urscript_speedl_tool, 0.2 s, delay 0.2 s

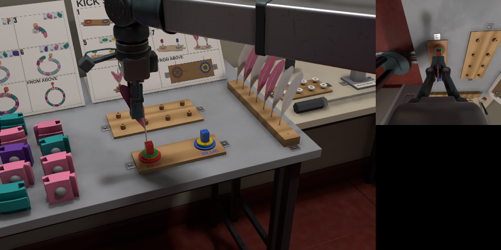R -122 448 777, -4 100 -1, -33 0 94, 0. Base. Camera 585, -1 53 85, 100 3 0

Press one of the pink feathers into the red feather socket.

speedl(in_tool([0.000, 0.005, 0.016, 0.00, 0.00, 0.05]), a=5)
rq_move(255)
set_base([0.000, 0.000, 0.00])
